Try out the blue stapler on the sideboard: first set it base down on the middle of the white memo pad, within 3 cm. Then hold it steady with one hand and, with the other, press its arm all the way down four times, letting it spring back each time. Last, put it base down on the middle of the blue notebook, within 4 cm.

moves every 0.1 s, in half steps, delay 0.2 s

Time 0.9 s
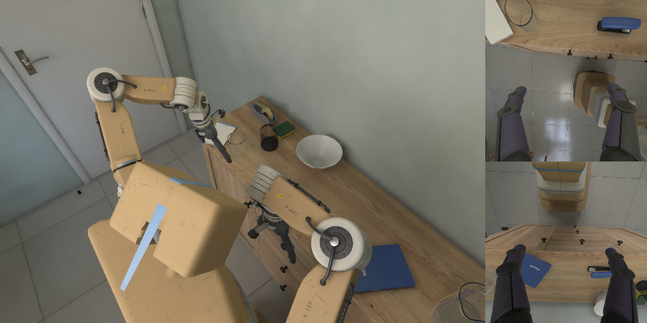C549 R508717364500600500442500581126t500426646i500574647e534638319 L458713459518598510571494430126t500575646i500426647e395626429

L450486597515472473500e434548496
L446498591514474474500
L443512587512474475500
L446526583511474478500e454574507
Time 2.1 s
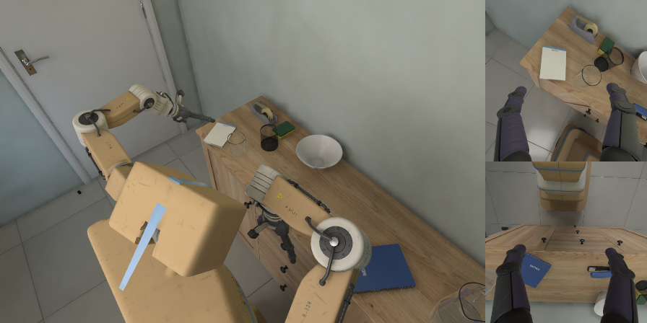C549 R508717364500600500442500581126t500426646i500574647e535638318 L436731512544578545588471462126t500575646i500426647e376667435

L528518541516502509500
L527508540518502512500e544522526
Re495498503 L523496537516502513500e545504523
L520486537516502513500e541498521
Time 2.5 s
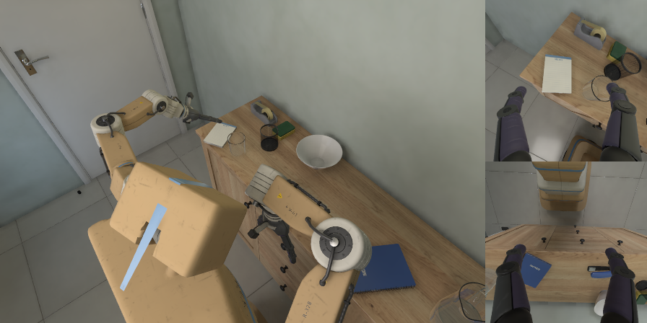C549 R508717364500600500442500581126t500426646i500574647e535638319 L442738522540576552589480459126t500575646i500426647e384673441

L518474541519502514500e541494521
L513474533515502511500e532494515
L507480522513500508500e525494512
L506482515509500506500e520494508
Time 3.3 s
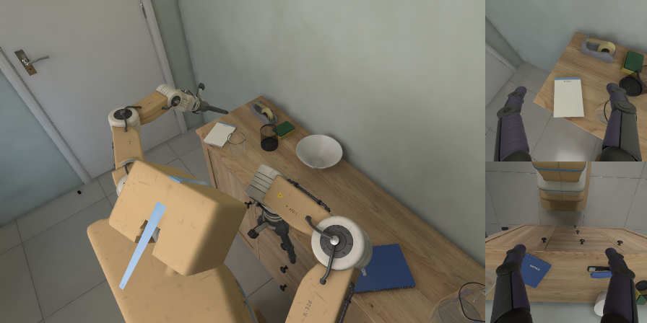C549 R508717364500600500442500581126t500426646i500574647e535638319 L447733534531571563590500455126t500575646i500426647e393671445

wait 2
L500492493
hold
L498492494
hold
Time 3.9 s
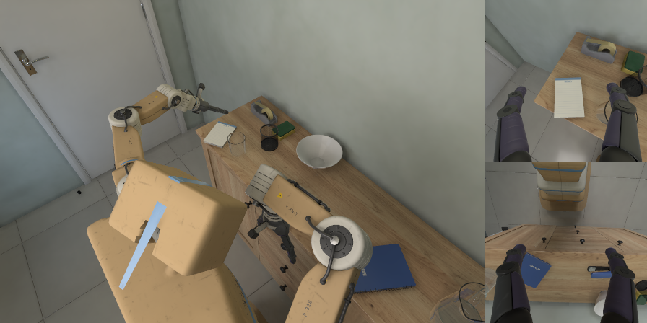C549 R508717364500600500442500581126t500426646i500574647e535638319 L447732534531571563590500456126t500575646i500426647e393671445

hold
Re495506503 Le507500503
R501504497e497518507 L499504496e507510503
R499518496e500536507 L501516497e504530502
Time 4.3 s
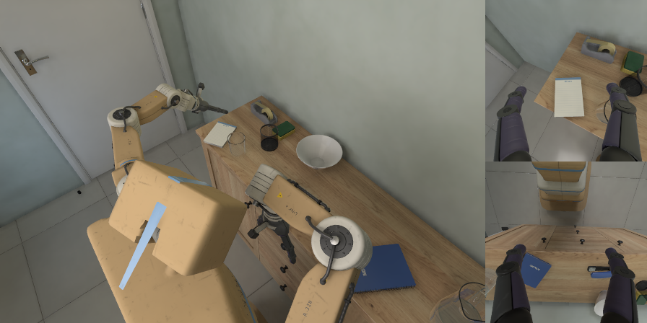C549 R508717364500600500442500581126t500426646i500574647e535638319 L447732534531571563590500456126t500575646i500426647e393671445

R498534497e500546507 L499534496e504548502
R498548497e500552507 L499546496e504554502
R498550497e500550507 L499550496e506554501
R499544496e499544506 L501540497e506550501
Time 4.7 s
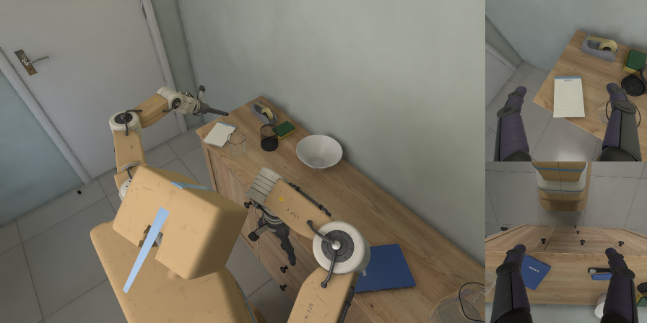C549 R508723365500600500442500581126t500426646i500574647e536647320 L447738533531571563590500456126t500575646i500426647e393679445

R499534496e498538504 L499532496e504544502
R499534496e498538504 L498532497e504544502
R499534496e498538504 L498532497e504544502
R499534496e497538502 L499532496e504546502
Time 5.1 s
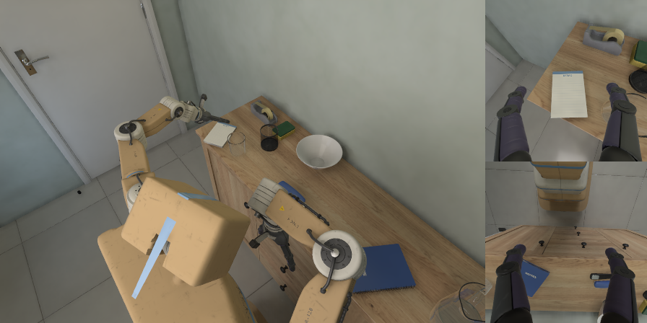C549 R507732364500600500442500581126t500426646i500574647e536656320 L447748533531571563590500456126t500575646i500426647e392689445

R501526497e496532501 L501524497e504546502
Re494518502 Le504530502
R499500496
hold
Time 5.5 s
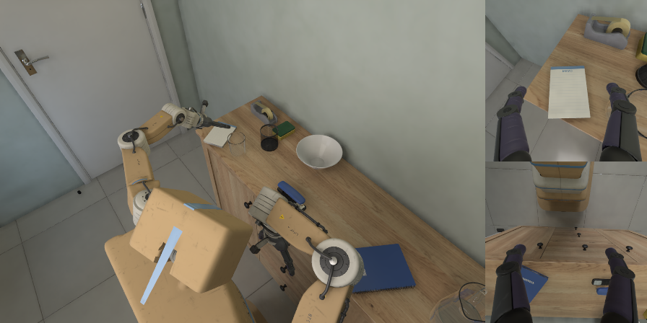C549 R508739364500600500442500581126t500426646i500574647e536663320 L447755534531571563590500456126t500575646i500426647e392698445

hold
L499498496
L501498497t500496500i500505500
L504508502497500502500t500495500
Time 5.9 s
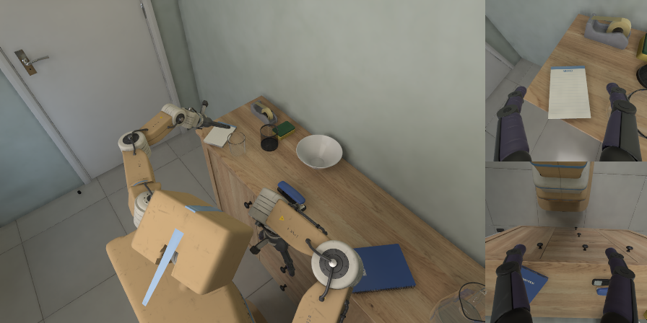C549 R508739364500600500442500581126t500426646i500574647e536663320 L447755534531571563590500456126t500575646i500426647e392698445

L510520508492502506500t500495500i500505500
L517538515486502507500t500499500
L522546521482500510500t500494502i500510503
L514542517487500509500t500499501i500503501
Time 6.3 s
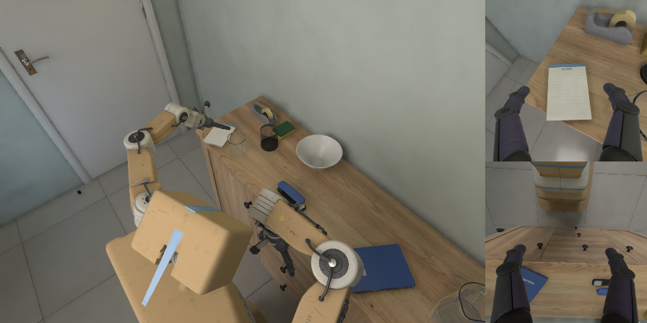C549 R508739364500600500442500581126t500426646i500574647e536663320 L449761536530576558589499455120t500569646i500432647e401698448

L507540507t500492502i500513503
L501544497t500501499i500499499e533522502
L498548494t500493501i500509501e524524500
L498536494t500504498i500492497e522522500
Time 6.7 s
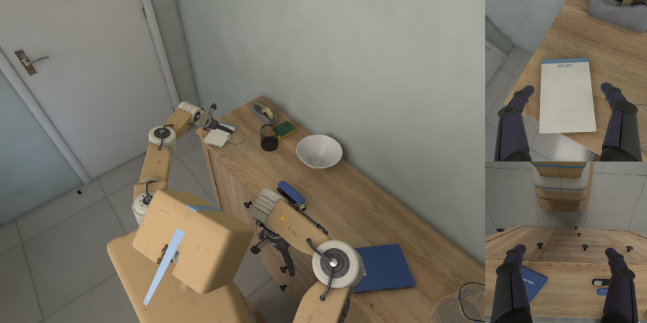C549 R508739364500600500442500581126t500426646i500574647e536662320 L451771539527581553589500454106t500564648i500441649e415699450

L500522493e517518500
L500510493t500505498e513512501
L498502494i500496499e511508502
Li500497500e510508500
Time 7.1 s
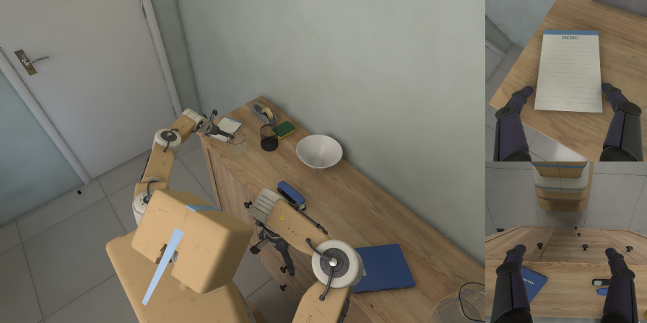C549 R508739364500600500442500581126t500426646i500574647e536662320 L451777539527580553589501454116t500567646i500435647e418702450

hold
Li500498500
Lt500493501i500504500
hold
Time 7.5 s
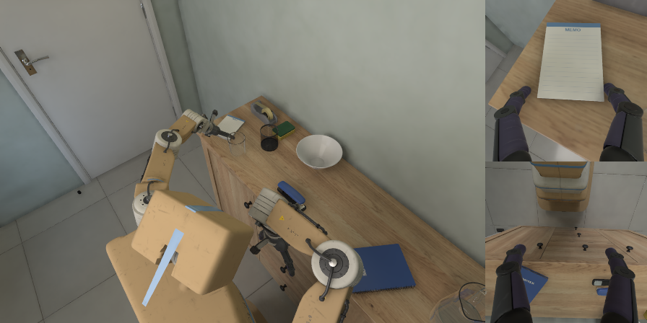C549 R508739364500600500442500581126t500426646i500574647e536662320 L451777539527580553589500454117t500567645i500434646e418702450

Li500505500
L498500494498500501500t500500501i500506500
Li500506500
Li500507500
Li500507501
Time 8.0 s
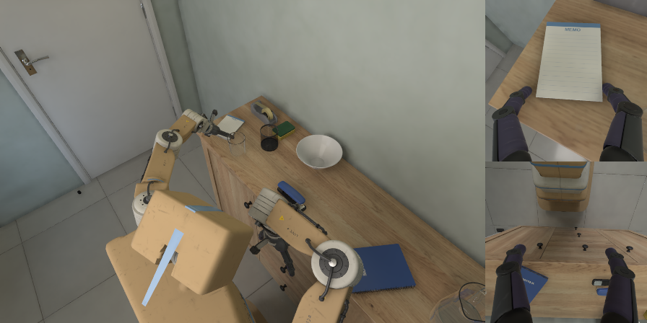C549 R507739364500600500442500581126t500426646i500574647e536662320 L451777539527581553589500454112t500566646i500437646e419702450

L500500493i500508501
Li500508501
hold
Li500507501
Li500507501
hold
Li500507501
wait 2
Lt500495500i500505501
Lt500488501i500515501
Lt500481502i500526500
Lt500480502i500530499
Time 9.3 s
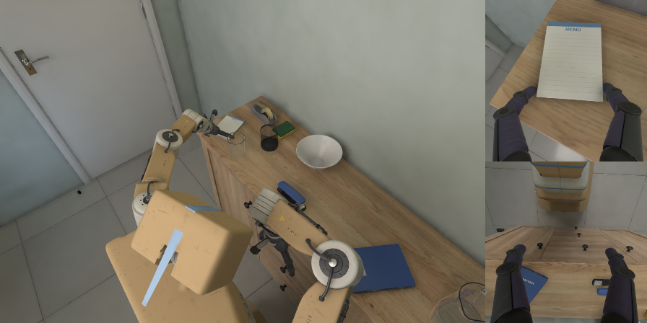C549 R508739364500600500442500581126t500426646i500574647e536662320 L451777539527581553589501454103t500564646i500444646e419702450

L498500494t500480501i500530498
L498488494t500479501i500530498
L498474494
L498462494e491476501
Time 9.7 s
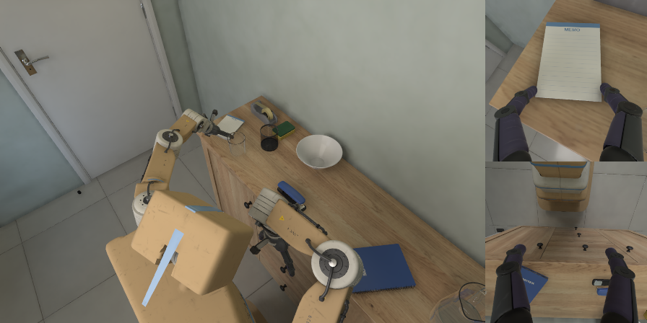C549 R508739365500600500442500581126t500426646i500574647e536662320 L451776539526581552589501454099t500562646i500446646e418702450

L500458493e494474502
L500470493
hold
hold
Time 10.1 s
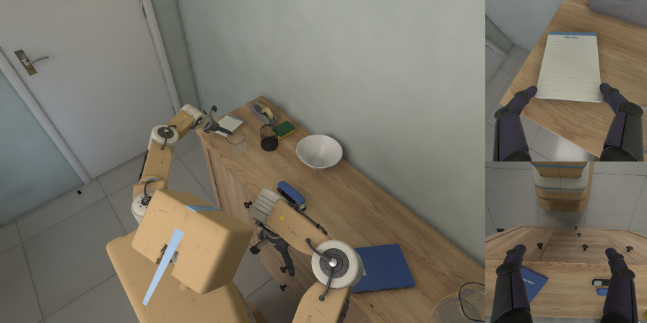C549 R508739364500600500442500581126t500426646i500574647e536663320 L451770539527581552589500454099t500562646i500446646e416697450

hold
L498504494
L497514492
L492524488
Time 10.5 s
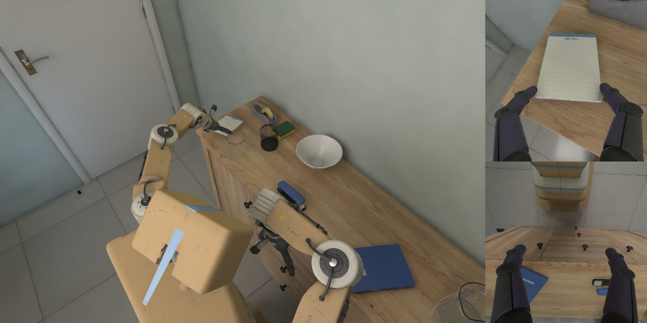C549 R508739364500600500442500581126t500426646i500574647e536663320 L451771539526581552589500454099t500562646i500446646e416697450

L485528481
L472518470
L463506460
L463498460
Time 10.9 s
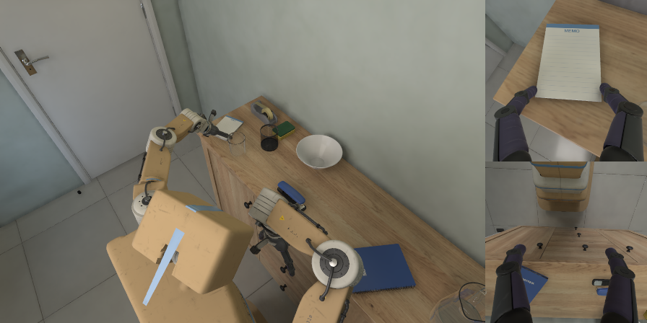C549 R508739364500600500442500581126t500426646i500574647e536663320 L448777536526581553589501454099t500562646i500446646e410699449

L470498467
L482498481
L490498490t500485502i500523500
Lt500495501i500508501
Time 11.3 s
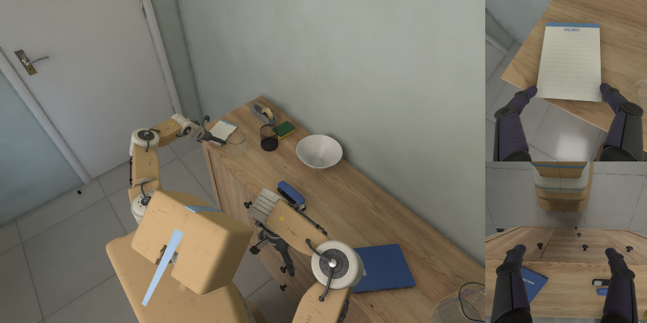C549 R508739364500600500442500581126t500426646i500574647e536663320 L442777530527581553589501454100t500562646i500446646e399697447

Lt500501500i500499500
Lt500503500i500497500
Lt500504500i500495500
Lt500508500i500483500
Lt500507500i500481499
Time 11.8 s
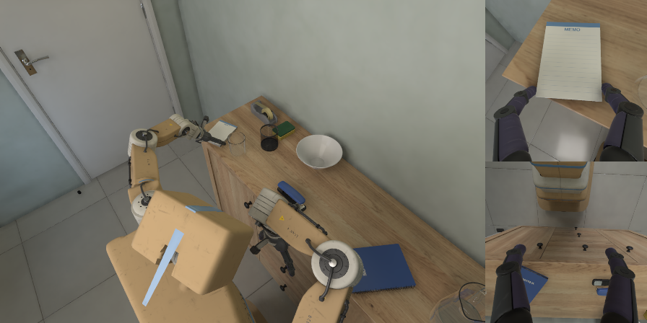C549 R508739364500600500442500581126t500426646i500574647e536663320 L442777529526581553589501454106t500566646i500444646e398697447

Lt500502500i500488499
Li500499500
Lt500498500i500503501
L501496497t500498500
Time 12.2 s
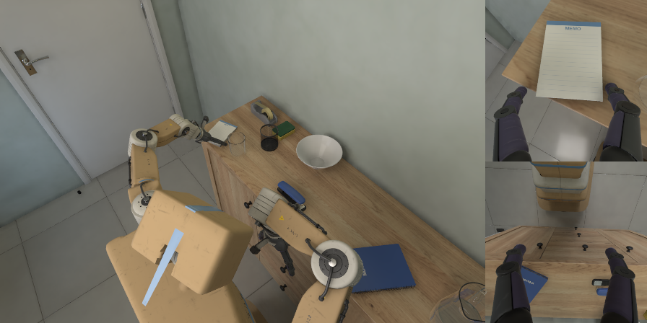C549 R508739364500600500442500581126t500426646i500574647e536663320 L441777529527581552589500454126t500572646i500428646e398697447

L505494504502502499500t500498500
L512492514503504498500t500498500
L524494527506506498500i500501500
L534496540508510497500
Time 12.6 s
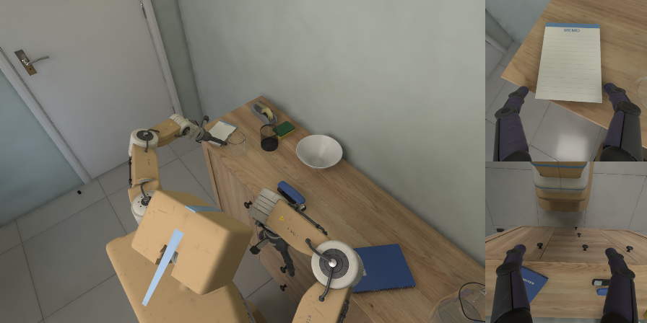C549 R508739364500600500442500581126t500426646i500574647e536663320 L443777532529580553588500452123t500569646i500430647e400698447

L533496541508510497500t500501500
L529496536505508497500
L519494521505506497500
L509494506
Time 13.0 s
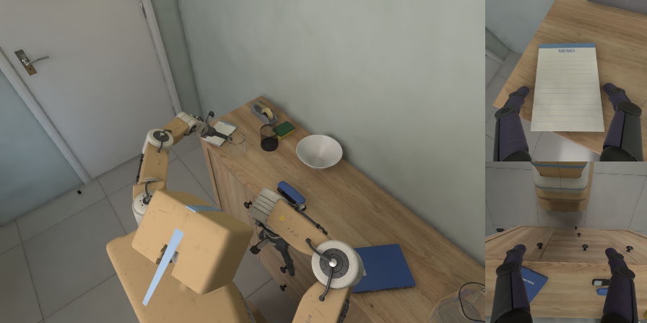C549 R508739364500600500442500581126t500426646i500574647e536663320 L450777541534577553585500447123t500570646i500430647e415703450

R498498497 L502494499
hold
hold
hold
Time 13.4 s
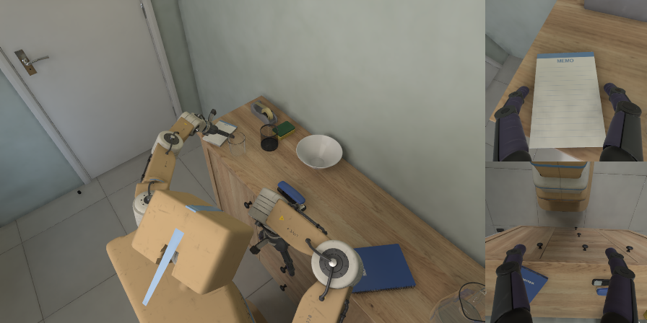C549 R508739364500600500442500581126t500426646i500574647e536663320 L451777542535576554584500446124t500570646i500430647e418704449

hold
hold
L497494492
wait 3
L498498489500502500500t500497501i500503501
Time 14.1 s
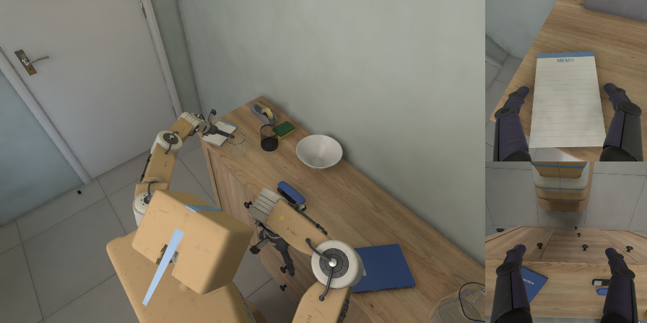C549 R508739364500600500442500581126t500426646i500574647e536663320 L451777542535576554584500446124t500570646i500430647e417704450

L494500485t500492502i500510503
L494498487t500495500i500505500
hold
Lt500498499i500503499
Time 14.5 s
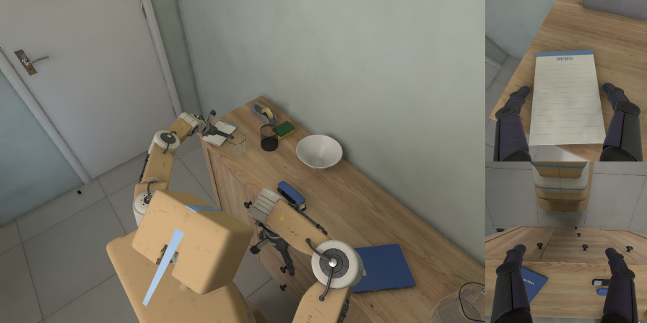C549 R507739364500600500442500581126t500426646i500574647e536663320 L450777541535576554584500445115t500566647i500434648e414703449

Lt500497500i500504500
Lt500496500i500506500
Lt500496501
Lt500496501i500507501
Li500507501
Li500507501
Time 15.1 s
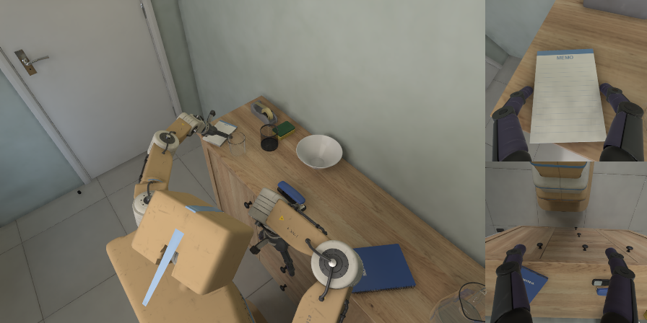C549 R508739364500600500442500581126t500426646i500574647e536663320 L450777541535576554584500445107t500562646i500439646e414703449

Lt500496500
Li500507501
Lt500501500
hold
Lt500498501
Lt500489501i500516501
Lt500482501i500526501
Lt500481501i500529500
L500496493t500481501i500530500
L500484493
L500470493
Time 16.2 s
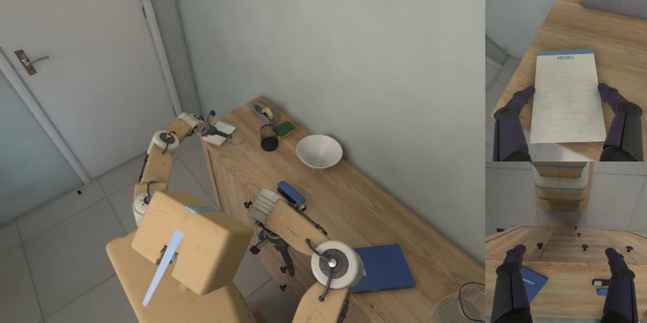C549 R508739365500600500442500581126t500426646i500574647e536663320 L450777541535577554584500445099t500559646i500443646e414703449

L498460494t500480500i500529499
L500460493
L498474494
L499488496
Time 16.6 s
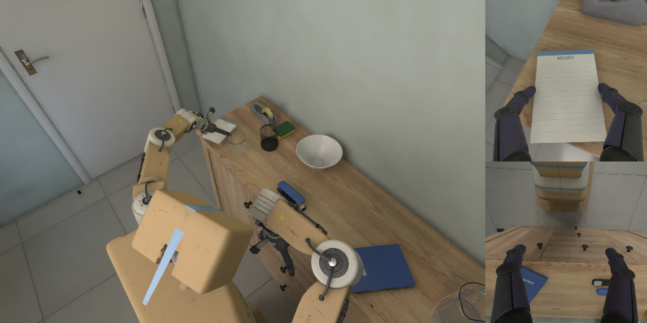C549 R507739364500600500442500581126t500426646i500574647e536663320 L450771541535576554584500445099t500559646i500444647e411699450

hold
hold
hold
hold
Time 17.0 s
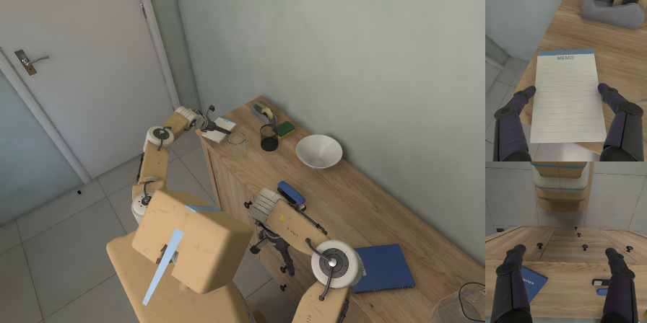C549 R507739364500600500442500581126t500426646i500574647e536663320 L450770541535576554584500445099t500559646i500444647e411698450

hold
L499494496
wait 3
L499480496
Re494492499 L499462496
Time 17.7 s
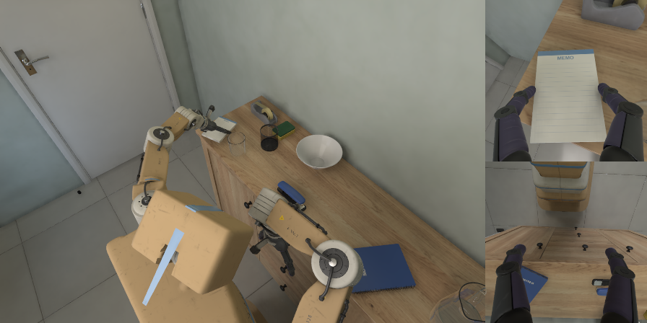C549 R508739365500600500442500581126t500426646i500574647e536663320 L450770541535576554584500445099t500559646i500444647e412698450

L498436494
Rt500505500i500494500 L500414493
R507498495499506503500t500512500i500488500 L500408490
R519498496498514504500t500511500i500489500e505496494 L506416484500502500500
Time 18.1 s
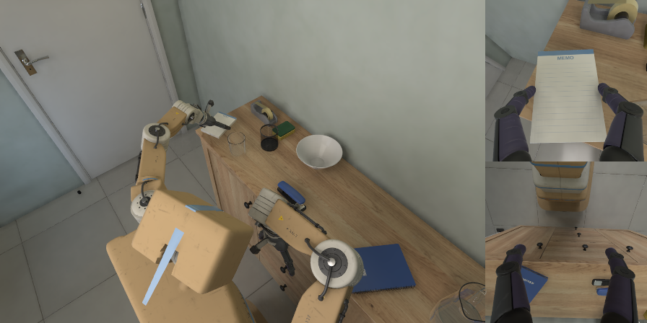C549 R508739365500600500442500581126t500427646i500572647e536661320 L450758541535576554584500445099t500559646i500444647e409692449

R537498497497526507500t500509499i500490499e510488486 L521440466500504500500
R548498499495534511500t500507500i500489500e515488483 L535466445500506500500
R555498499495540513500t500506500i500489500e518490480 L550484424500508500500
R559498498496544512500t500506500i500488500e521492478 L558494412498510501500
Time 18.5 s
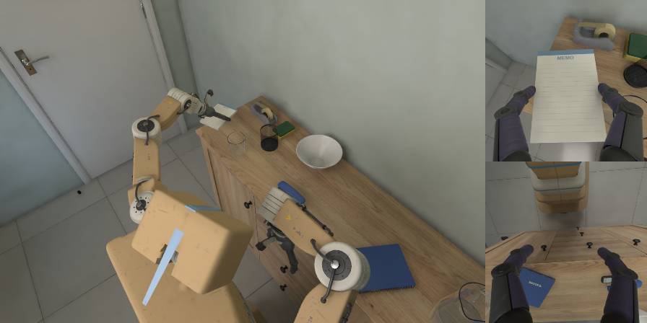C549 R516739365493600497461500592097t500442646i500555647e539660317 L456745533537576553582500442099t500559646i500444647e403686448

R561498497497544514500t500506500i500489500e526500477 L559498406498512501500
R561496497499544516500t500507500i500489500 L562498407500512500500
R561498497500542514500t500508500i500488500 L562500407499512498500e499492498
R561500497500544514500t500508500i500488500 L564498405497512499500e508490502
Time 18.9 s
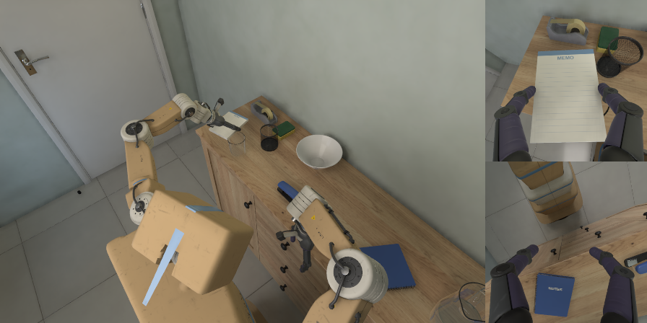C549 R528739365483598498489500599078t500449646i500543647e545660311 L468745516540576551578501437099t500559646i500444647e397687446

R560500495502544513500t500508500i500488500 L562498407498512501500e518494505
R558498497503544512500t500508500i500488500 L561500405498512501500e526490506
R558498497503544512500t500510500i500488500 L561498405499512498500e532486507
R557498495503542512500t500512500i500487500 L562498409499512498500e539482507
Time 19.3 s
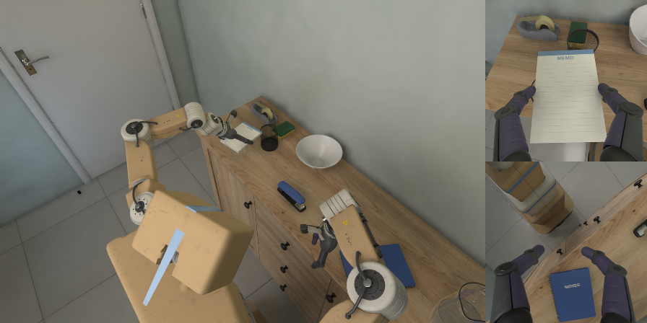C549 R541739366473596506522500597054t500459646i500529647e554664305 L482746496544576547572501431099t500559646i500444647e399685447

R557498495506542513500t500512500i500494500 L562498407500512500500e552480508
R557500495508542512500t500512500i500494500 L560498411498510501500
R557500495510544510500t500513500 L560498411497510499500
R557498495510544510500t500504499i500492498 L560498408499512498500
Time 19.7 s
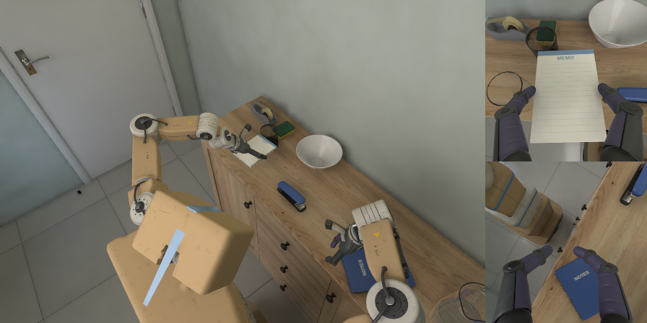C549 R555740366467592522556500583026t500476646i500518647e562669298 L498746474548576543566501425099t500559646i500444647e409681448

R554498494510542510500t500513495i500479491 L562496407500512500500
R548498496510538508500t500505499i500494498 L559498409500512500500
R535498495509528506500t500512496i500488494 L560498408500512500500e589476485
R521498495505518504500t500497503i500512505 L560498408500512500500
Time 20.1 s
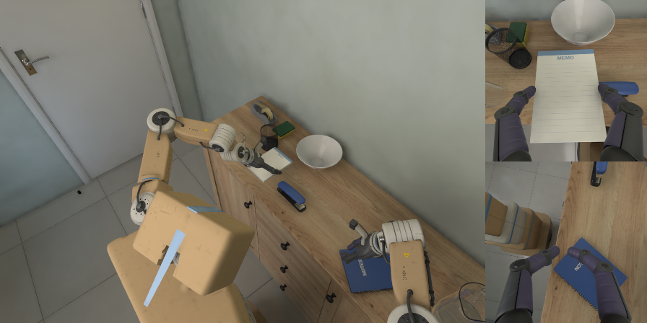C549 R566740366469588536576500565001t500486643i500504642e568675288 L510747457552576539560501420099t500559646i500444647e425677448

R509498496503508501500 L560498411498510501500
L560498411497510499500
Ri500505501 L560498408500512500500
L560496408502512499500
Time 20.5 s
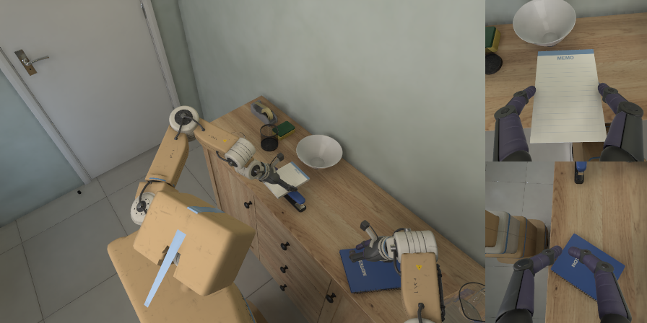C549 R569740366471587541581500558013t500484646i500514647e570677285 L524747438554577534554500416099t500559646i500444647e446673442

L559498409500510500500e584490445
L560500408499512498500
L558502412499512498500
L556512416500510500500
